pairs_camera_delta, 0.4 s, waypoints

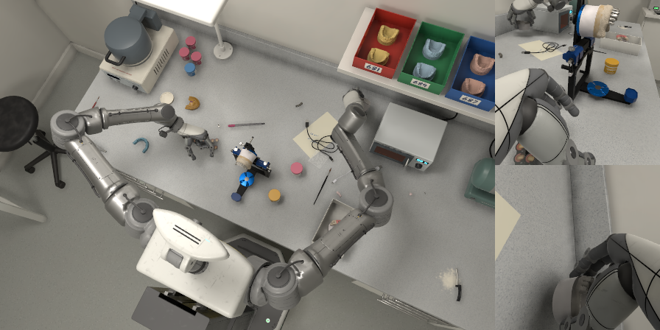R 450 -237 1652, 61 7 79, -32 -89 33, 55, tips 13 14 134, 27 82 136, 7 88 135, -12 81 131. L -179 -37 1631, 19 82 54, -98 19 6, 36, tips 13 -15 134, 16 -87 136, 7 -47 80, -11 -43 71. Base. Camera 1599, -12 -30 -95

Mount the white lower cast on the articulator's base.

R: position x=-3 y=+1 z=-7 rotation rx=+0.2 ry=-0.1 rz=-1.3 grip=-15 thumb thumb_x=+5 thumb_y=+50 thumb_z=-16 index index_x=-4 index_y=-31 index_z=-9 middle middle_x=-1 middle_y=-17 middle_z=-4 ring ring_x=+1 ring_y=-7 ring_z=-2 | L: position x=+0 y=+0 z=+0 grip=+1 thumb thumb_x=+0 thumb_y=+0 thumb_z=+0 index index_x=+0 index_y=-1 index_z=-1 middle middle_x=+0 middle_y=+0 middle_z=+0 ring ring_x=+0 ring_y=+0 ring_z=+0 | base forward=+0 left=+0 turn_left=+0.0
